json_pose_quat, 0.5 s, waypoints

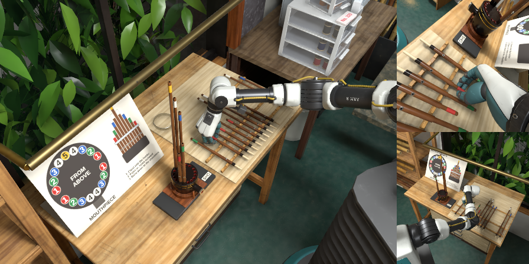R 374 -588 29, -24 -16 -96, 80 53 -29, 6, tips 16 36 125, 24 57 126, 7 57 126, -9 39 60, -21 39 55. Base. Camera 715 261 1136, -20 -62 -76, -95 31 0
{"arm": {"position": [0.374, -0.588, 0.029], "rotation": [0.068, -0.469, -0.871, 0.130], "gripper": 0.006, "thumb": [0.016, 0.036, 0.125], "index": [0.024, 0.057, 0.126], "middle": [0.007, 0.057, 0.126], "ring": [-0.009, 0.039, 0.060], "little": [-0.021, 0.039, 0.055]}, "base": [0.000, 0.000, 0.000]}

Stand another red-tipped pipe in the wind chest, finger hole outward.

{"arm": {"gripper": 0.014, "thumb": [0.015, 0.032, 0.125], "index": [0.024, 0.061, 0.126], "middle": [0.007, 0.060, 0.126], "ring": [-0.009, 0.039, 0.064], "little": [-0.021, 0.039, 0.058]}}
